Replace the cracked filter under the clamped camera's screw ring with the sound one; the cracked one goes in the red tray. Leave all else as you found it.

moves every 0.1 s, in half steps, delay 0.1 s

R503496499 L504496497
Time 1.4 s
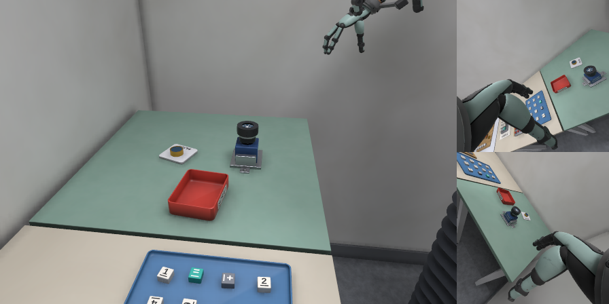C530 R581552484500600500401500487081t513490603i518589604m503590605e653453487 L559514383500600500599500514081t513510603i518411604m503410605e603472314

B504500500
B514501500
L497500498 B527502500
B539503499
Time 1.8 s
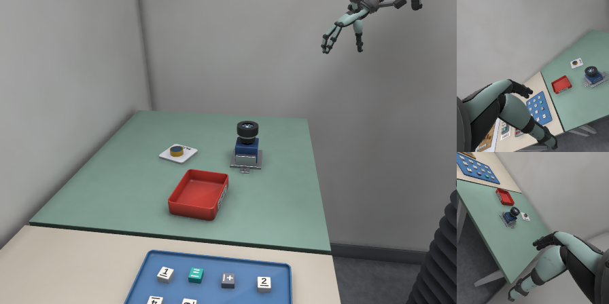C530 R575551483499600499401499487081t513490603i518589604m503590605e646453486 L553513382499600500599501513081t513510603i518411604m503410605e597472313

B548504499
B554505500
R497498496 B557505500
B557505499
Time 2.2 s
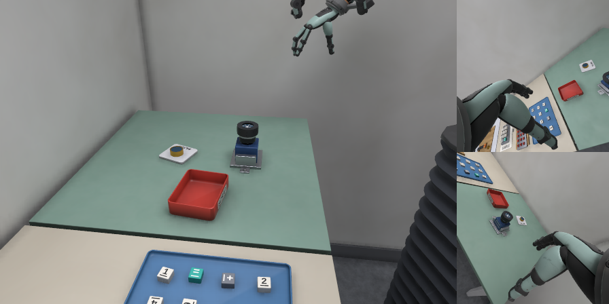C530 R552552477500600500401500487081t513490603i518589604m503590605e624453481 L529514377501600500599499513081t513510603i518411604m503410605e574472308

B553504499
B546503500
B536503500
B524502500
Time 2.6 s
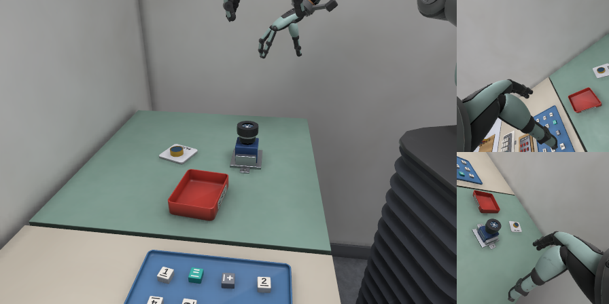C530 R531552473501600500401501487081t513490603i518589604m503590605e605453477 L509514373501600500599499513081t513510603i518411604m503410605e554472303

B511501500
L514492499
hold
hold
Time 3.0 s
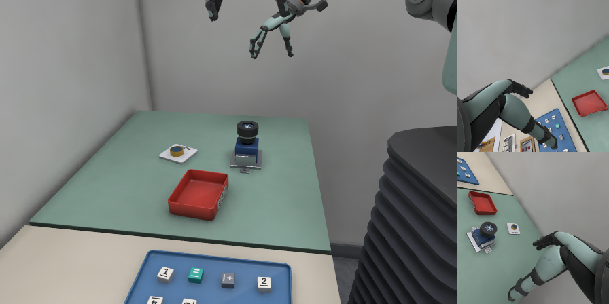C530 R530551473500600500401500487081t513490603i518589604m503590605e602453476 L508513373500600500599500513081t513510603i518411604m503410605e551472303

hold
hold
hold
hold
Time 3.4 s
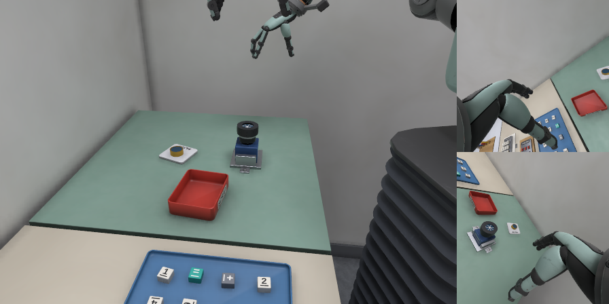C530 R529552473501600500401500487081t513490603i518589604m503590605e601453476 L507514372501600500599499513081t513510603i518411604m503410605e551472303

hold
hold
R501500498
R488508493500502504500
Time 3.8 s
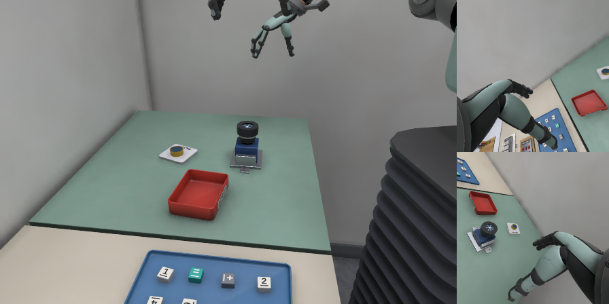C530 R530552473500600500401500487081t513490603i518589604m503590605e601453476 L508514372500600500599500513081t513510603i518411604m503410605e551472303

R474516485500502509500
R464524478500504512500
R456532471498508515500e479568559
R454538463498510515500e476592569
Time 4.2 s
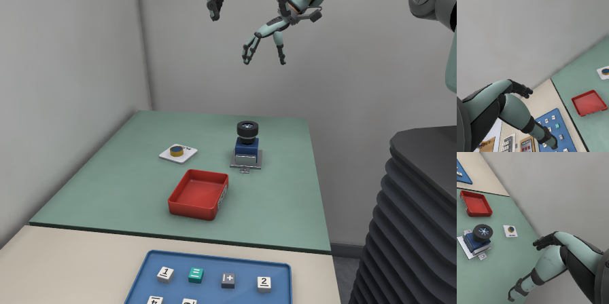C530 R521558468492600499401492491081t513490603i518589604m503590605e597463486 L507514372500600500599500513081t513510603i518411604m503410605e551472303

R454542454498512512500e468608567
R458544447497516510500e463622559
R467542440499516506500
R477538435500514500500 L502498497
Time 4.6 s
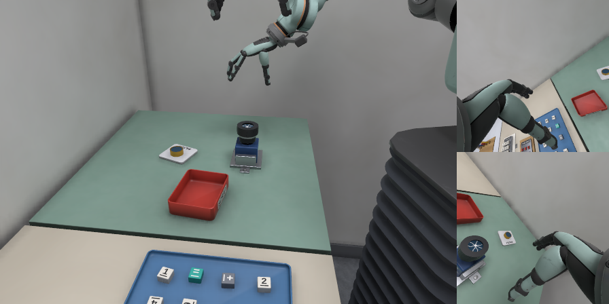C530 R511568458485599499401485502081t513490603i518589604m503590605e590489498 L507514373500600500599500513081t513510603i518411604m503410605e551472303

R487534433499512493500e461638517
R499528436500510488500e463634500
R508522440501506487500e471620491
R510516449502502488500e476602485
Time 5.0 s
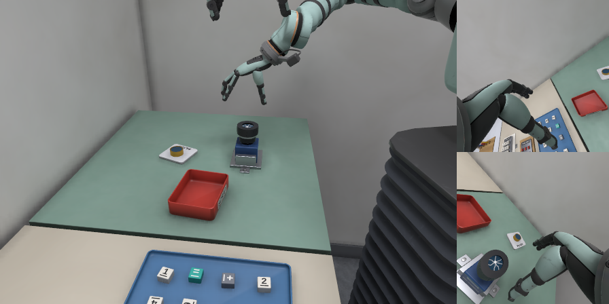C530 R510575444494600499401494509081t513490603i518589604m503590605e582518500 L507514372500600500599500513081t513510603i518411604m503410605e551472303

R510508457501498489500e479578479
R508504470500498491500e486554483
R507500483e492532489
R504498493
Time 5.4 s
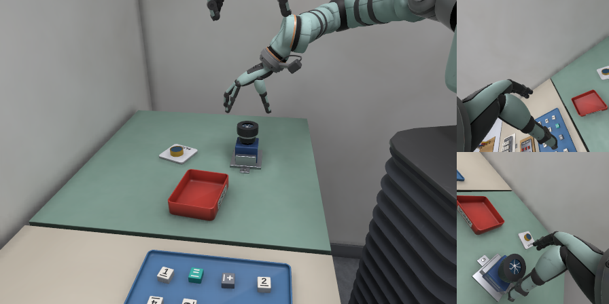C530 R512577437500600500400500509081t513490603i518589604m503590605e579530496 L507514372500600500599500513081t513510603i518411604m503410605e551472303

hold
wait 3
R504496497
R504494497
R504494497
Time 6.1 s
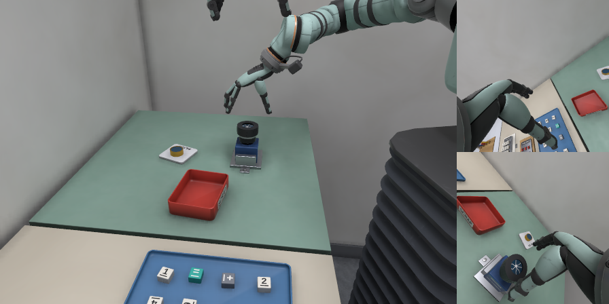C530 R512577437500600500400500509081t513490603i518589604m503590605e579530496 L507514372500600500599500513081t513510603i518411604m503410605e551472303

hold
hold
R502510497500508500500t500502501i500498501m500498500
R502524497502516501500t500505501i500495501m500495500
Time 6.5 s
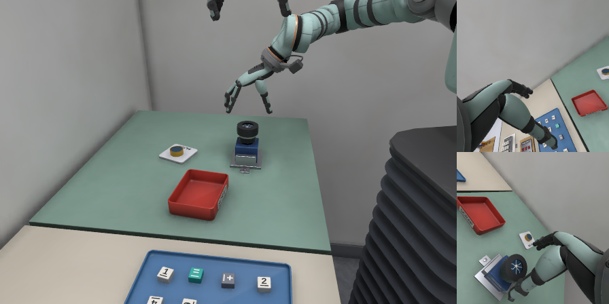C530 R512578437500600500401500511081t513490603i518589604m503589605e578532496 L507514372500600500599500513081t513510603i518411604m503410605e551472303

R503536499502518501500m500495500
R503542499500520500500t500506500i500495500m500495500
R504534497500520500500t500505500i500496500m500495500
R502522497500518500500t500504501i500498500m500499500
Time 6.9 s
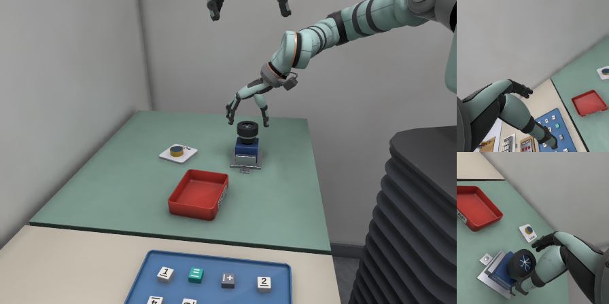C530 R512587437500600500403500526072t513497604i518582605m503583605e578540492 L507514372500600500599500513081t513510603i518411604m503410605e551472303

R501510498t500513501i500492501m500495500
R503500499502504501500t500503500i500499500m500499500
Rt500508500i500495500m500497500
R501496498500500500500t500494499i500503499m499500500
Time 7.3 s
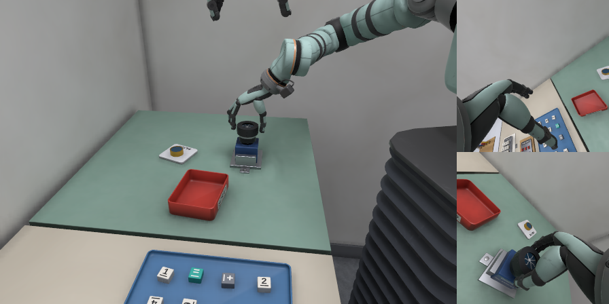C530 R512589437500600500405500531062t513504605i518578606m504580605e577542491 L507514372500600500599500513081t513510603i518411604m503410605e551472303

R501496498m500499500
Rt500500499i500498500m500497500
R503496499500498500500t500509500i500491500m500492500
Rt500512500i500487500m500488500
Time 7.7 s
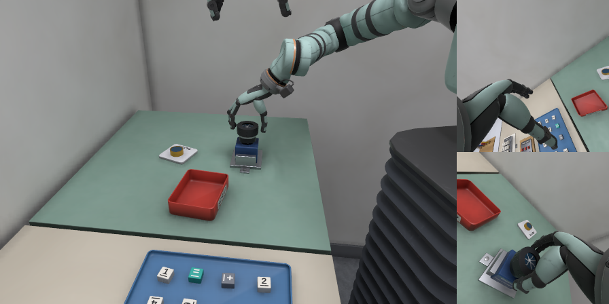C530 R512588437500600500405500530059t513504604i518575605m503577605e577542491 L507514372500600500599500513081t513510603i518411604m503410605e551472303

R501496498500496500500t500506500i500489500m500488500
Rt500504500i500501500m500495500
R504496497500498500500t500506500i500497500m500500499
R504496497500496500500t501519498i500489499m500497499
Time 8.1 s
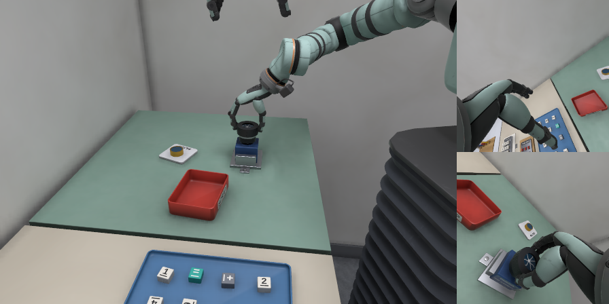C530 R512588437500600500404500528049t513509605i518572605m503570605e578542491 L507514372500600500599500513081t513510603i518411604m503410605e551472303

R501496498t502528494i500481497m501492498
R501496498502494501500t502529493i499479497m501490498
R501496498502478501500t502530492i499478496m501489498
R501496498500456500500t501530492
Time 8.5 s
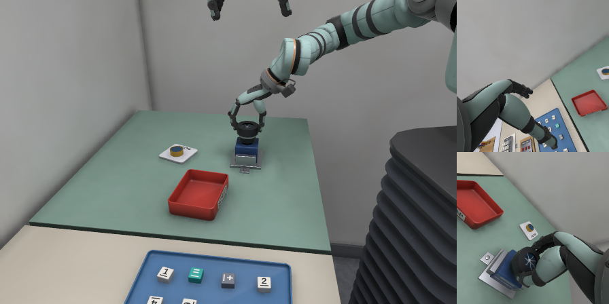C530 R512588437500600501402500519046t514511605i518570605m503569605e578540493 L507514372500600500599500513081t513510603i518411604m503410605e551472303

R501498498498432499500
R501498498500414500500
R504498497500406500500i499480497
R504498497498404499500t502528493i499482497m500491498e488430509
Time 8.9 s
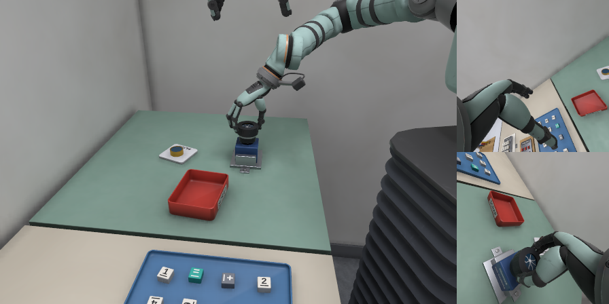C530 R512589437500600501409501459046t512511604i518569605m503569605e582526498 L508514373500600500599500513081t513510603i518411604m503410605e551472303

R501498498498408499500t503526494
R501498498500412500500i499483498
R501498498500410500500t503526495m501492499
R502496497498400499500
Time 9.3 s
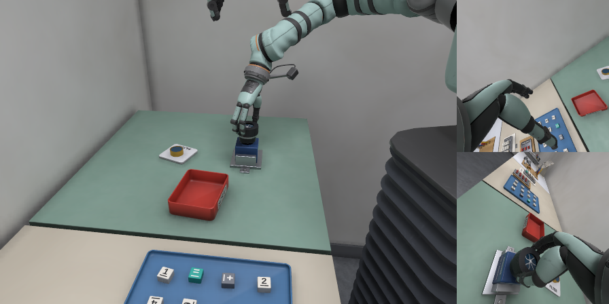C530 R512588437500600501456501410046t513510605i518569605m503569605e577521497 L507514372500600500599500513081t513510603i518411604m503410605e551472303

R503496495498394499500
R505496496498392499500
R505494496500390500500
R506494494501392498500
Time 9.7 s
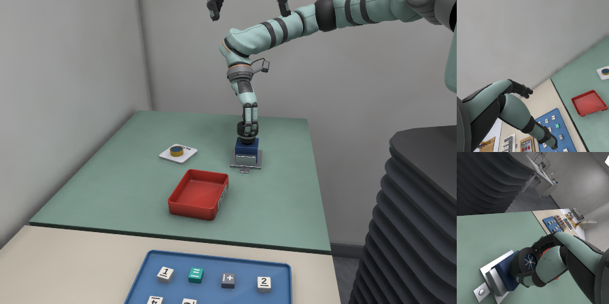C530 R512588437499600499535500406046t514510605i518569605m503569605e565530489 L507514373500600500599500513081t513510603i518411604m503410605e551472303

R506494494501392498500
R506494497502390501500t501528494
R505492496502398501500t501529493e442490447
R505492496503416499500e454484459
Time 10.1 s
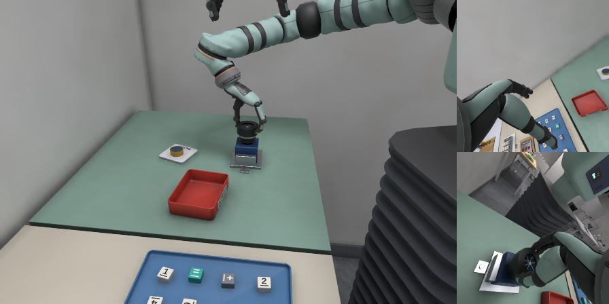C530 R512588437499600499592500460046t514509605i518568606m503568605e551530478 L507514372500600500599500513081t513510603i518411604m503410605e551472303

R506492497503440499500
R506492497500470500500
R505492496500490500500
Rt499528494
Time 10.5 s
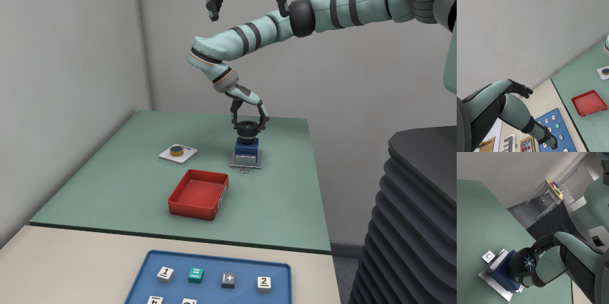C530 R512588437500600499599500487046t514510605i518569606m503568605e548529475 L507514373500600500599500513081t513510603i518411604m503410605e551472303

hold
Rt499526495i499485498e498508495
Rt499525495m501494499e504526493
R506492497i499486498e508540490
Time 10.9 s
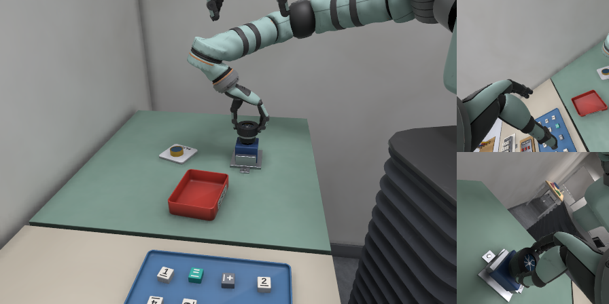C530 R512588437500600499599500487046t514509605i518569606m503568605e549531474 L507514373500600500599500513081t513510603i518411604m503410605e551472303

Re510544487
Re508540486
Rt499518498i500490499m500496499e503532486
R505494496502502501500t500505500i500497500m500499500
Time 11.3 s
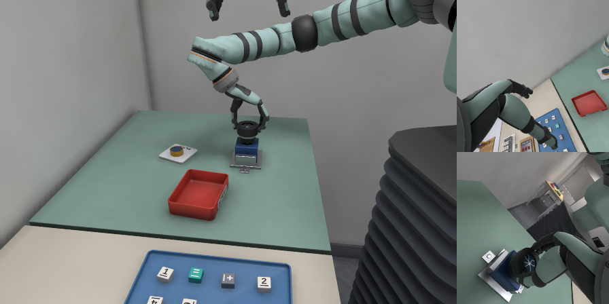C530 R512588437500600499599500487047t513509605i518568606m504568605e551540472 L507514373500600500599500513081t513510603i518411604m503410605e551472303

R505496496t500499500i500501500m500501500
R502498497502502501500i499502500m500502500
R502498497502508501500t500499500i499503500m500503500
R502498497500524500500t500499500i500503500m500503500
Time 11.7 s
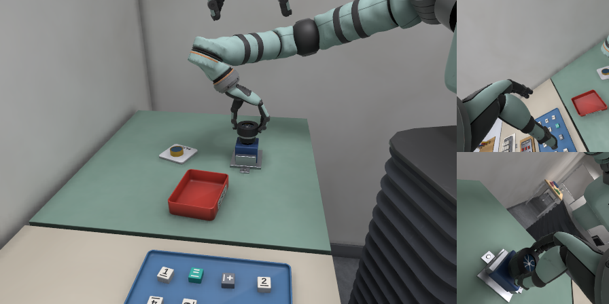C530 R512588436500600499599500483052t514506605i518570606m504570605e551541472 L508514372500600500599500513081t513510603i518411604m503410605e551472303

R501498498500546500500t500494500i500506500m500506500
R503498499500572500500t500492499i500507500m500507500
R503498499500590500500t499495500i500505500
R503496499500602500500t499499500e558544523
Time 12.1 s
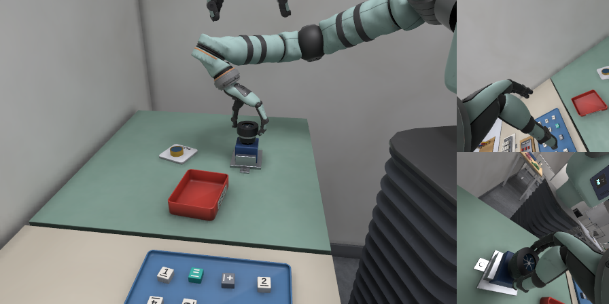C530 R512588436500600499577500437065t513499604i518577606m504577605e559546476 L507514372500600500599500513081t513510603i518411604m503410605e551472303

R503496499500606500500
R501498498500608500500e575544521
R499498497500608500500
R502496497500608500500e580540512
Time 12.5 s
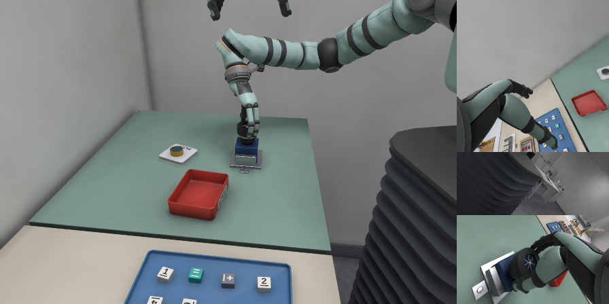C530 R511588436500600500505500400065t513500605i518578606m504578605e575556481 L507514372500600500599500513081t513510603i518411604m503410605e551472303

R502496497500608500500
R501498498501608503500e570536498
R501498498501608503500e561538486
R501498498499608502500e544538474
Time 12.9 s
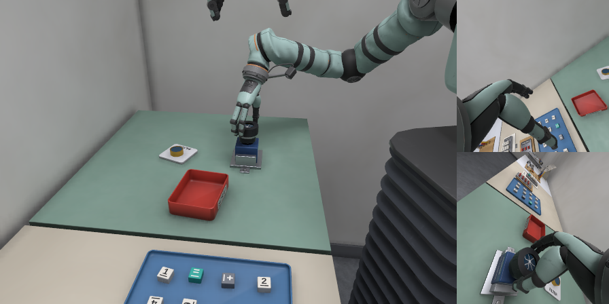C530 R511588436500600500428500430065t513500605i518578606m504578605e591564481 L507514372500600500599500513081t513510603i518411604m503410605e551472303

R501498498500608500500e524542461
R502498497500608500500
R502498497502610501500e490556419
R502496497503610499500
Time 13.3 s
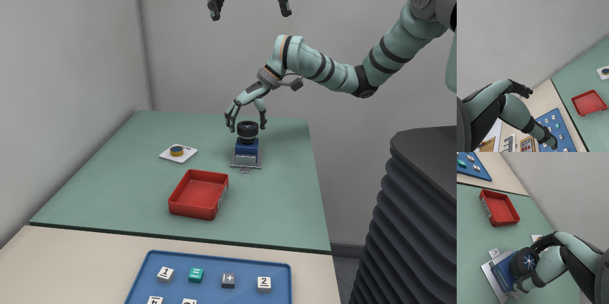C530 R511589437500600499400500507065t513500605i518578606m504578605e594574469 L507514372500600500599500513081t513510603i518411604m503410605e551472303

R502496497503610499500
R502498497503608499500
R503496495503604499500
R504496493504586497500
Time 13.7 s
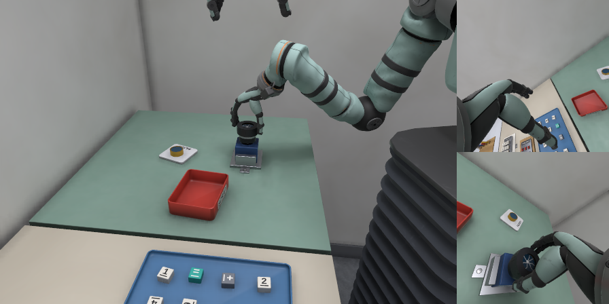C530 R511588438499600498439501579065t513500605i518578606m504578605e587584436 L507514372500600500599500513081t513510603i518411604m503410605e551472303

R504496493504564497500
R501496494504534497500
R501496494
hold
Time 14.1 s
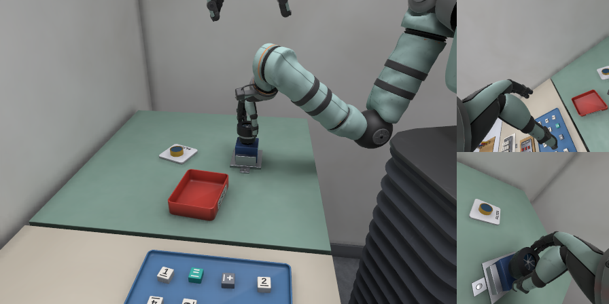C530 R511588437500600500465500594065t513500605i518578606m504578605e583583422 L507514372500600500599500513081t513510603i518411604m503410605e551472303

hold
R501498498t500502500i500499500m500497500
R501498498500492500500t500508500i500493500m500491500
R501498498500476500500t500511500i500490500m500488500
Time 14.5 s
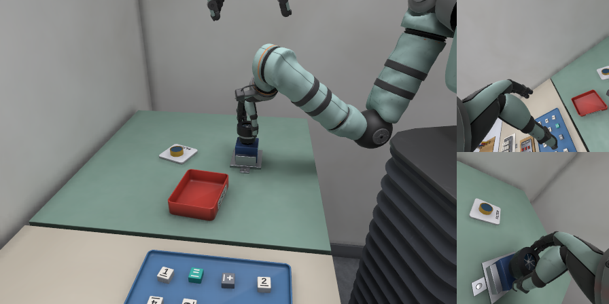C530 R511588437500600500463500593060t513503605i518576606m504575605e584583423 L507514372500600500599500513081t513510603i518411604m503410605e551472303

R501496498500456500500t500510500i500490500m500490500e515506568
R500496500500430500500t500508500i500496500
R502496501500410500500t500503499i500499499m500498499
R503496499500398500500t501516498i500492499m500495498e529464662
